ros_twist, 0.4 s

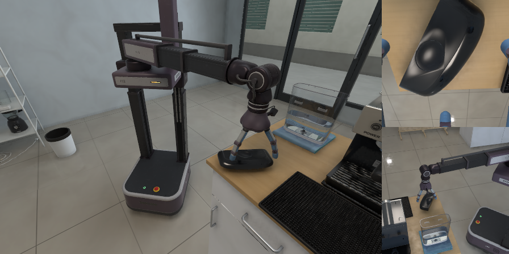R 552 601 85, 0 0 -100, 98 21 0, 142, tips 0 -82 147, 71 41 147, -71 41 147. Camera 1079 489 482, -84 -15 -52, -17 99 -2

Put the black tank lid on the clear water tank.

twist: {linear: {x: 0.014, y: -0.001, z: 0.000}, angular: {x: 0.00, y: 0.00, z: -0.01}}
gripper: {position: 0.142}
thumb: {thumb_x: 0.000, thumb_y: 0.000, thumb_z: 0.000}
index: {index_x: 0.000, index_y: 0.000, index_z: 0.000}
middle: {middle_x: 0.000, middle_y: 0.000, middle_z: 0.000}
